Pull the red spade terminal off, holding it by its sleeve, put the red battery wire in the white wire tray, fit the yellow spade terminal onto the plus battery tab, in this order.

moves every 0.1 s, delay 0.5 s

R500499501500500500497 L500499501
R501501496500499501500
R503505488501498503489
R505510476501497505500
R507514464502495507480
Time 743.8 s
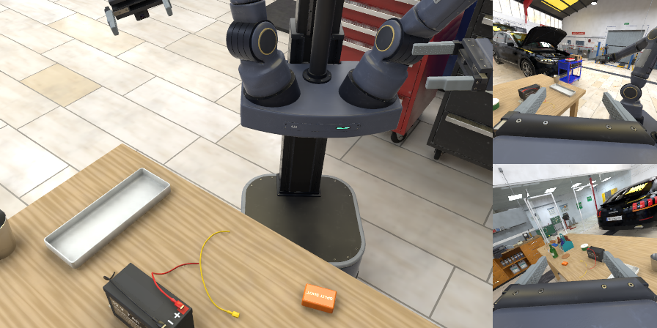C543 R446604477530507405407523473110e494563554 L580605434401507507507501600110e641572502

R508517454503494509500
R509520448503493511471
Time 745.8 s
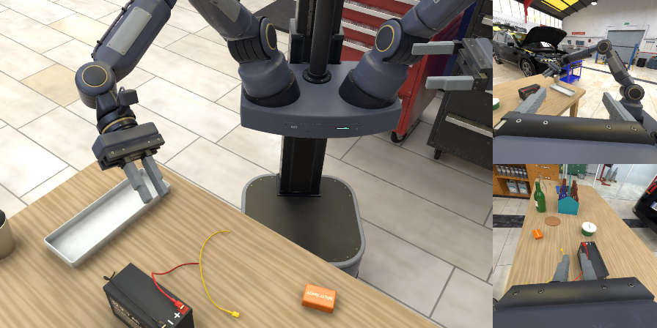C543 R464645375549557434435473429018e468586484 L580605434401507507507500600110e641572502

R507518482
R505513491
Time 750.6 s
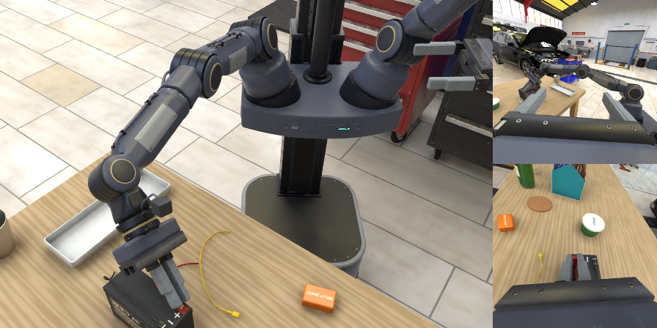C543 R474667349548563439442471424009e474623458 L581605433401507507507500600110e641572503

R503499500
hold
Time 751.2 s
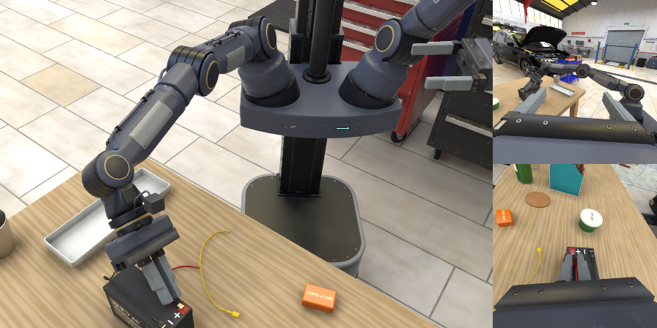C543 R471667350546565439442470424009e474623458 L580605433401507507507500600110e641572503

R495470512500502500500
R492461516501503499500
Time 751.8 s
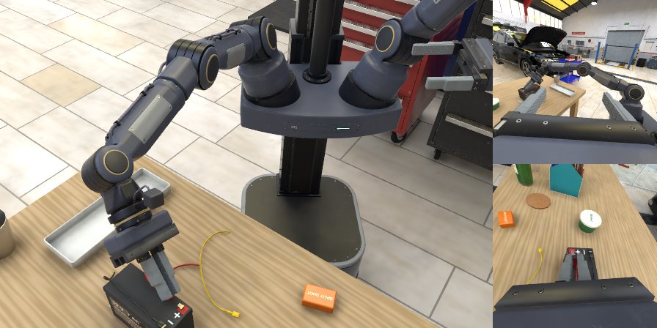C543 R469660353545565439441470425010e474615461 L580605433401507507507500600110e641572503

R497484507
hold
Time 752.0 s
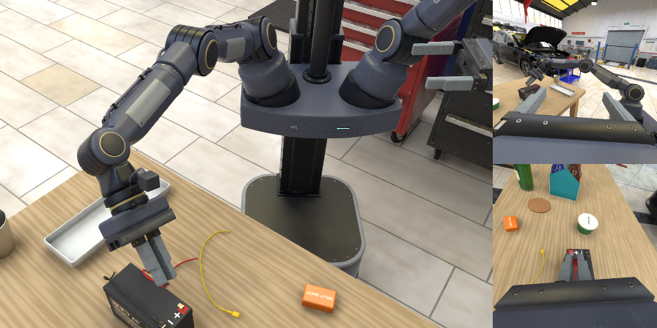C543 R468653355544565438439471426006e473607465 L580605434401507507507500600110e641572503

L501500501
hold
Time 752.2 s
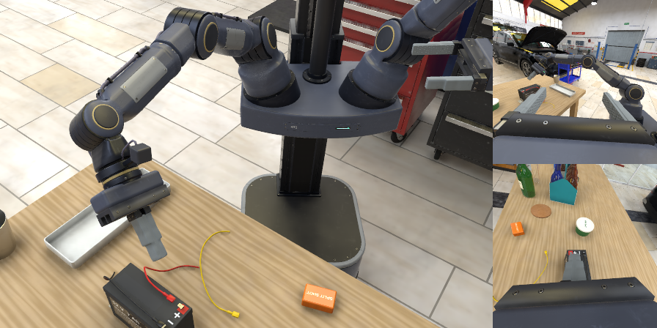C543 R466642360543565437437472428000e473600469 L580605434401507507508500600110e641572502

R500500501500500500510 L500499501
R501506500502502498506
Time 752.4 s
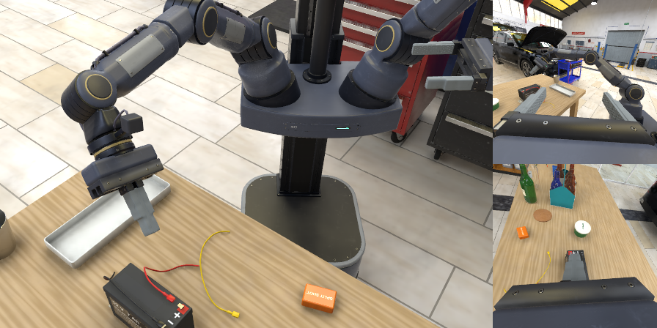C543 R464636362543565437436473428000e473599470 L580605434401507507507501600110e641572502

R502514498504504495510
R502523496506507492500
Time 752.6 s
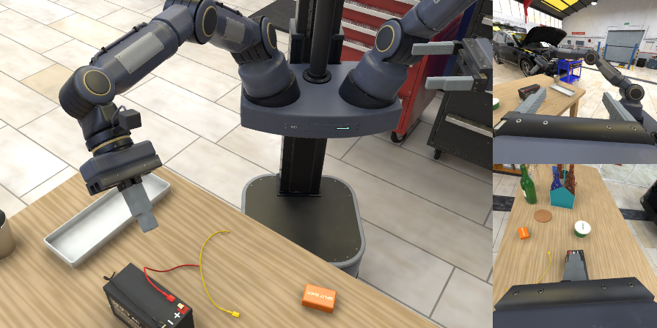C543 R464636362543565437436473428000e473599470 L580605433401507507507500600110e641572502

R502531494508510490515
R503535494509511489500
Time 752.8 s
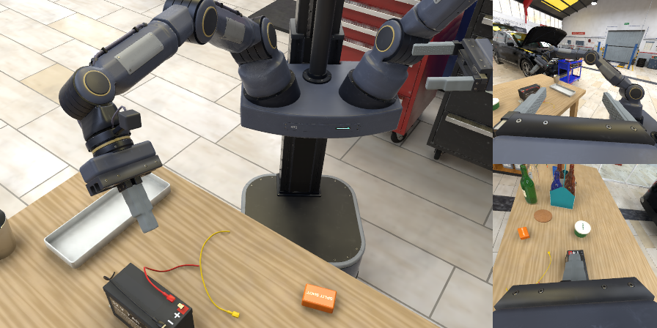C543 R464636362543565437436473428000e473599470 L580605434401507507507500600110e641572502

R503533494509510489500
R503528494506506493500
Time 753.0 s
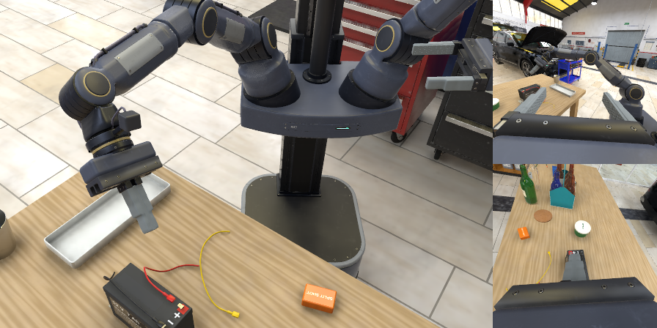C543 R464639362543566438433477429002e473600469 L580605433401507507507500600110e641572502

R503524495
R502518497
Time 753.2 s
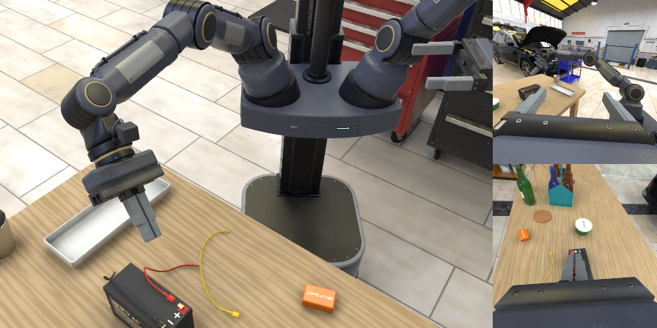C543 R465645360544566439427487433017e473604467 L580605433401507507507500600110e641572502

R501512499
R500505500
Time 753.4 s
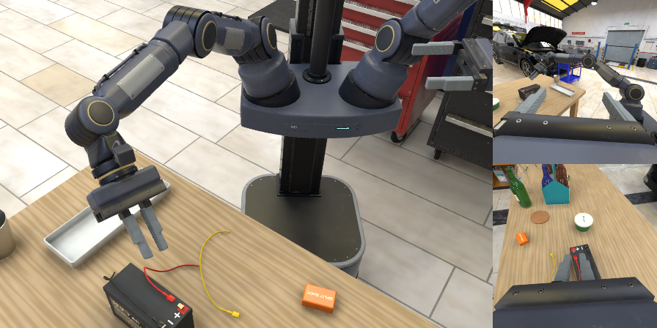C543 R465651359544567440422495437017e472608465 L580605433401507507507500600110e641572502

hold
hold
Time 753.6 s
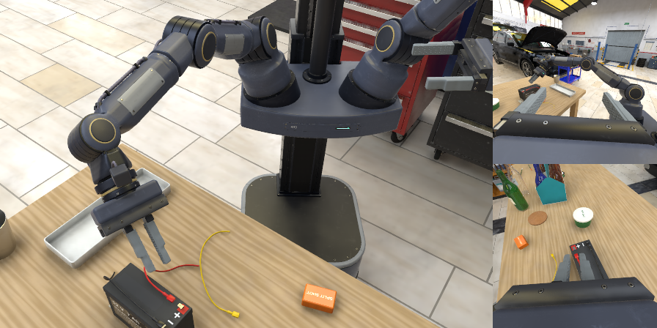C543 R466659357545567441420501440017e472612463 L580605433401507507507500600110e641572502

hold
hold
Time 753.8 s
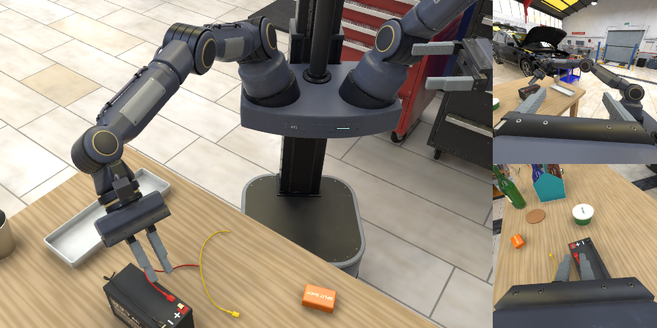C543 R466662357545567441420501440017e472613462 L580605433401507507507500600110e641572502

R501499501
hold
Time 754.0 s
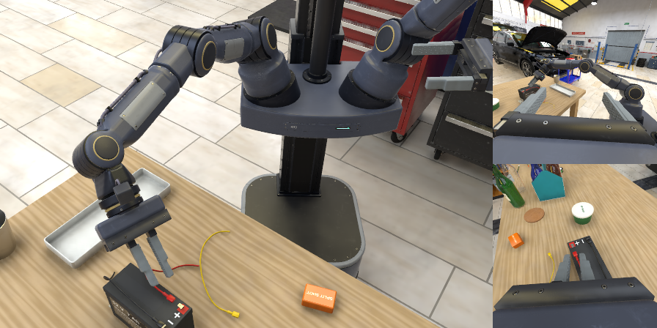C543 R466662356545567441420500440017e472613462 L580605433401507507507500600110e641572502

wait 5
R503502498
R506505494
R508508491
R508508492
R506506495
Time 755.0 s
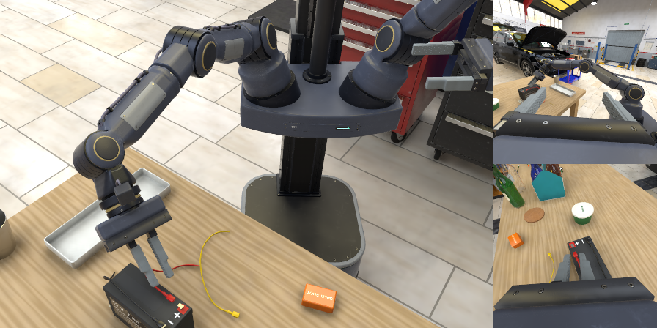C543 R466662356545567441420500440017e472613462 L580605433401507507507500600110e641572502

R504505497
R502504498
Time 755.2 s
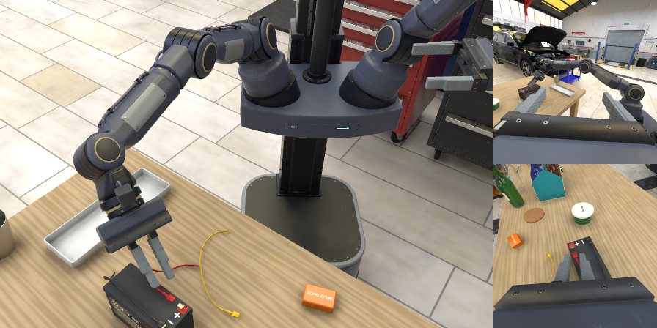C543 R468664354545567441420500440017e473616461 L580605433401507507507500600110e641572502

R501505499
R501502500
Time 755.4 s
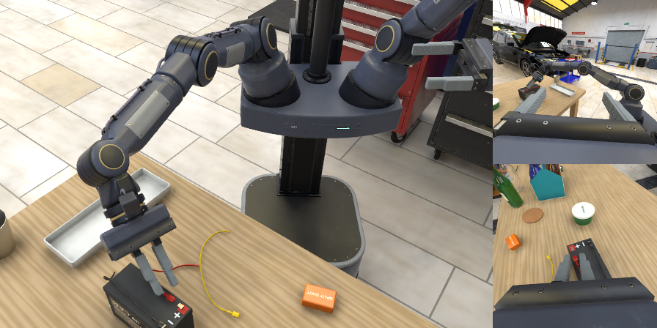C543 R469665353545567441420500440017e473619460 L580605433401507507507500600110e641572502

hold
hold
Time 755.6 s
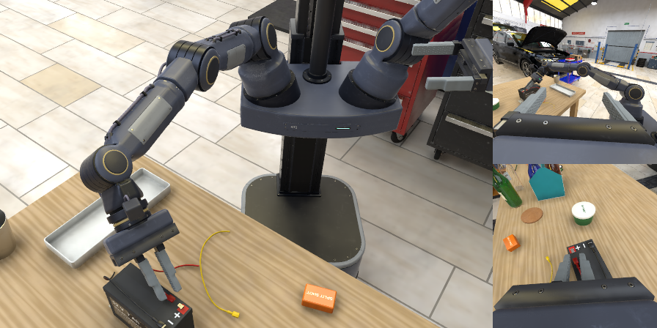C543 R470666352545567441420500440017e474621459 L580605433401507507507500600110e641572502

hold
hold
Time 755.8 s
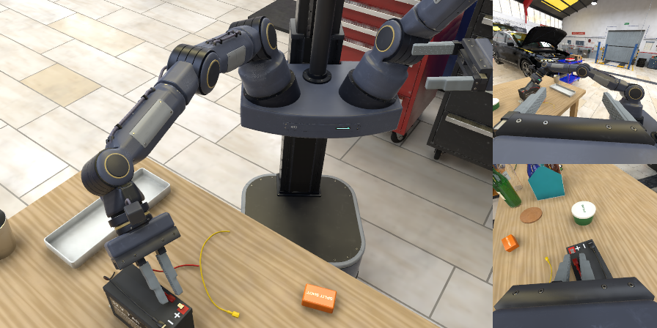C543 R470668351545567441420500440017e474622458 L580605433401507507507500600110e641572502

R502500502
hold
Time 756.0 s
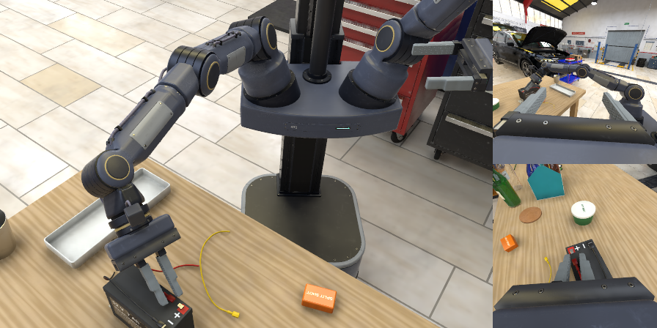C543 R470668351545567441420500440017e474623458 L580605433401507507507500600110e641572502

R502500502500499500500
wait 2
R501500501500500500483
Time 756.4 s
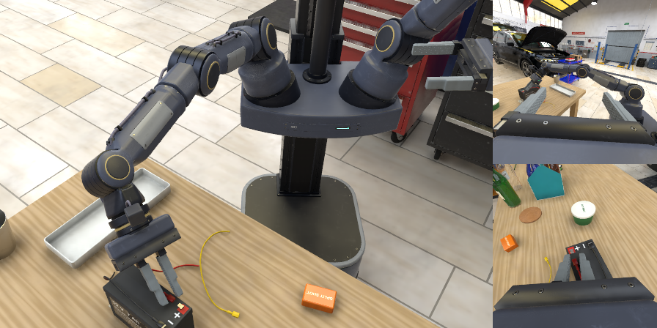C543 R470668351545567441420500440017e474622458 L580605433401507507507500600110e641572502

hold
hold
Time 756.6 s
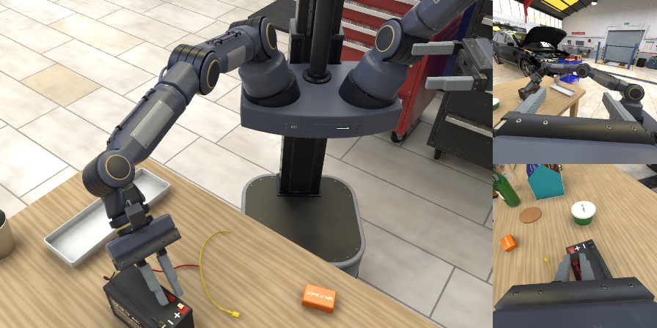C543 R470668351545567441420500439017e474622458 L580605433401507507507500600110e641572502

hold
hold
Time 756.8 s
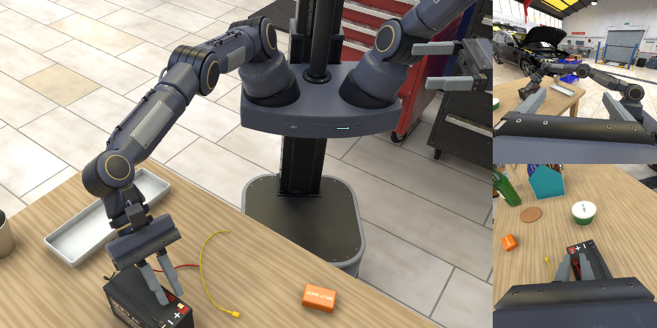C543 R470668351545567441421500439017e474622458 L580605433401507507507500600110e641572502

hold
hold
hold
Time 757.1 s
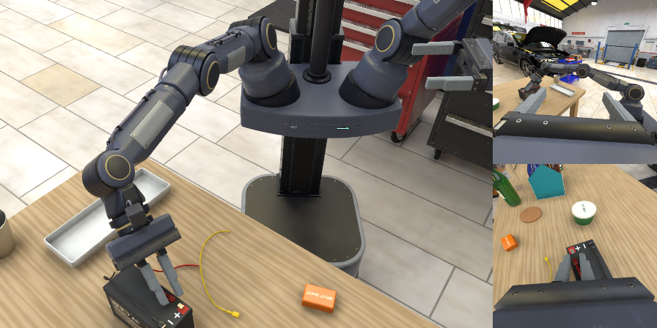C543 R470668351545567441421500439009e474623458 L580605433401507507507500600110e641572502

R499493504
R498484508500501500500
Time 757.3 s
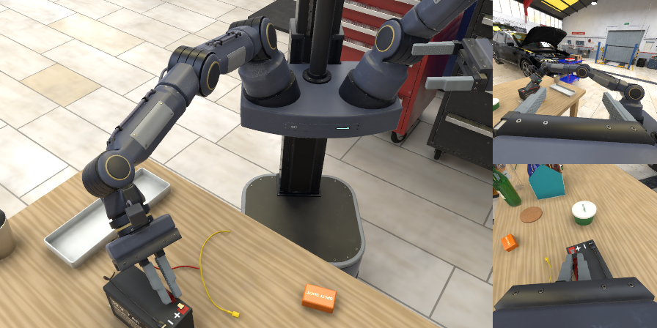C543 R470668351545567441421500439009e474623458 L580605433401507507507500600110e641572502

R495470512
R494461516500502500500
R491453520
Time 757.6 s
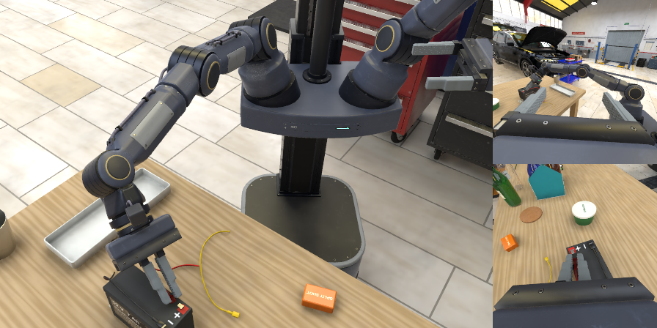C543 R470668351545567441421500439009e474623458 L580605433401507507507500600110e641572502

R491449521501502500500
R491448521501502500500
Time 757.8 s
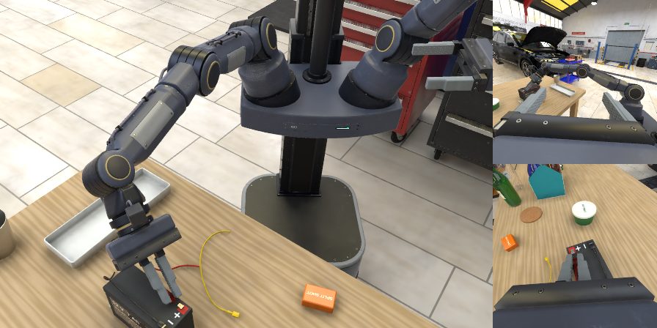C543 R470665352545567441420500440009e474619459 L580605433401507507507500600110e641572502

R491448522500502500500
R488451526500502500500
